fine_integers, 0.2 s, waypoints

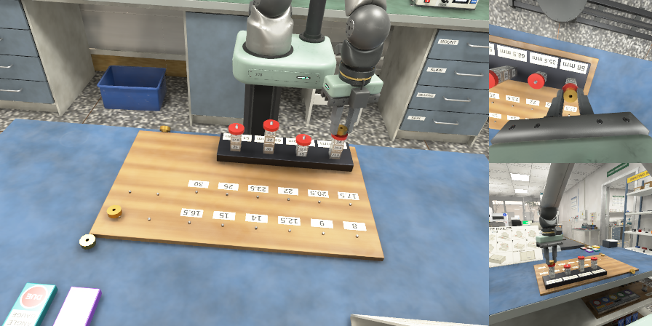R 500 169 117, 0 0 -100, -29 96 0, 25. Base. Camera 1186 -27 579, -76 -2 -65, -6 100 5
49978,16852,11727,4540,-31074,-26,2528,0,0,0

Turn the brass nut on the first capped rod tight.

50163,16814,11721,-9309,-29997,-34,29,-7,38,-1
